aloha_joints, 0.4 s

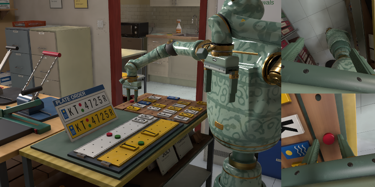R joints 50 90 -78 58 -89 72 -92, 270 -728 40, 1 1 -100, 56 -83 0, 44. L joints 139 59 -107 119 160 -121 100, 365 266 357, 0 0 -100, 0 -100 0, 110. Torso joints 372. Base. Camera 946 1026 629, -37 -89 -28, -92 39 -1
[2.421, 1.028, -1.868, 2.072, 2.800, -2.112, 1.744, 1.00, 0.864, 1.577, -1.367, 1.020, -1.553, 1.261, -1.599, 0.40, 0.372, 0.000, 0.000, 0.000]

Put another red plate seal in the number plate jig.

[2.421, 1.027, -1.868, 2.071, 2.800, -2.111, 1.744, 1.00, 0.854, 1.564, -1.374, 1.006, -1.530, 1.234, -1.600, 0.09, 0.372, 0.000, 0.000, 0.000]
